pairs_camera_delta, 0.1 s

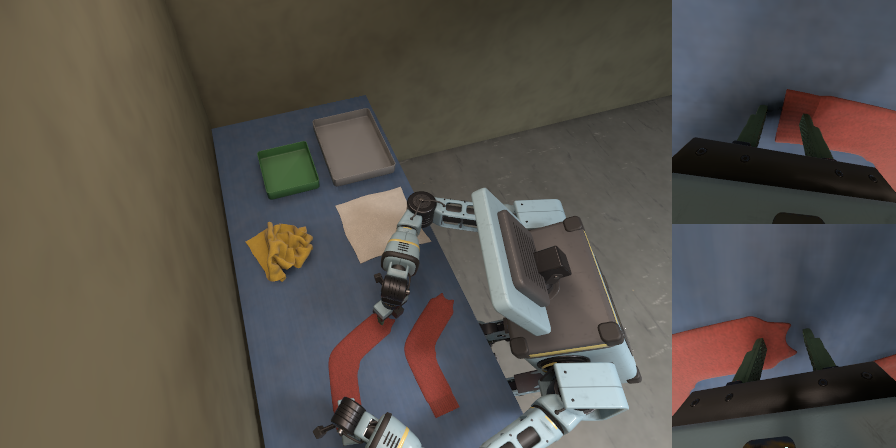R 175 310 1428, 1 57 82, 77 -53 36, 52. L 37 595 1244, 3 53 85, -13 -84 53, 46. Base. Camera 2179, -4 -55 -83

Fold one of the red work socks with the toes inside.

R: position x=-1 y=+4 z=+7 rotation rx=+0.2 ry=+0.3 rz=-0.3 grip=+1 | L: position x=+1 y=+9 z=+14 rotation rx=-0.5 ry=+0.8 rz=-0.4 grip=+1 | base forward=+0 left=+0 turn_left=+0.0
